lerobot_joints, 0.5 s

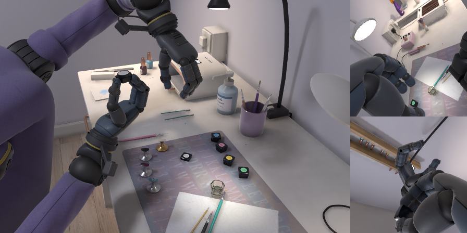R joints 79 -9 -87 88 -100 -51 -32, 456 199 295, 0 1 100, 34 94 0, 17, tips 17 24 105, 26 57 106, 7 57 106. L joints -20 113 64 118 97 -71 36, 523 296 255, 0 0 -100, -97 26 0, 36, tips 17 -14 105, 26 -66 107, 7 -66 107. Torso joints 151. Camera 785 -278 576, -36 77 -53, 91 42 1
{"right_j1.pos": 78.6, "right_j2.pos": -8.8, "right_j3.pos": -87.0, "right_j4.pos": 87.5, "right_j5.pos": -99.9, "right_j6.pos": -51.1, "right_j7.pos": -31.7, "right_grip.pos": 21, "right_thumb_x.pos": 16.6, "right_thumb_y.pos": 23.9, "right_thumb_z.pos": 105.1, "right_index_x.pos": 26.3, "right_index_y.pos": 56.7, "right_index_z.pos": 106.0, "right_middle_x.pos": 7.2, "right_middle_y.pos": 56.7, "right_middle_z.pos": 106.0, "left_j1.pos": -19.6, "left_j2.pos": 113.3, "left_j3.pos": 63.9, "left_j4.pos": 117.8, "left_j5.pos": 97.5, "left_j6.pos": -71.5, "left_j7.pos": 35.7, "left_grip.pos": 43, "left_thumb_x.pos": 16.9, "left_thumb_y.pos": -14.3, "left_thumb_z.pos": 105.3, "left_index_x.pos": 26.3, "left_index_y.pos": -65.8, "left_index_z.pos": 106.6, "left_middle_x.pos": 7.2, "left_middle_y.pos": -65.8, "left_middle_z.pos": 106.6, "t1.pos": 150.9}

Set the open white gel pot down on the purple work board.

{"right_j1.pos": 78.7, "right_j2.pos": -8.8, "right_j3.pos": -86.8, "right_j4.pos": 87.7, "right_j5.pos": -99.8, "right_j6.pos": -50.9, "right_j7.pos": -31.9, "right_grip.pos": 3, "right_thumb_x.pos": 18.1, "right_thumb_y.pos": 40.9, "right_thumb_z.pos": 99.9, "right_index_x.pos": 26.3, "right_index_y.pos": 44.9, "right_index_z.pos": 101.7, "right_middle_x.pos": 7.2, "right_middle_y.pos": 50.5, "right_middle_z.pos": 103.8, "left_j1.pos": -11.6, "left_j2.pos": 122.0, "left_j3.pos": 71.4, "left_j4.pos": 114.3, "left_j5.pos": 110.6, "left_j6.pos": -78.7, "left_j7.pos": 36.9, "left_grip.pos": 44, "left_thumb_x.pos": 16.2, "left_thumb_y.pos": -13.7, "left_thumb_z.pos": 105.4, "left_index_x.pos": 26.3, "left_index_y.pos": -65.8, "left_index_z.pos": 106.6, "left_middle_x.pos": 7.2, "left_middle_y.pos": -65.8, "left_middle_z.pos": 106.6, "t1.pos": 149.9}
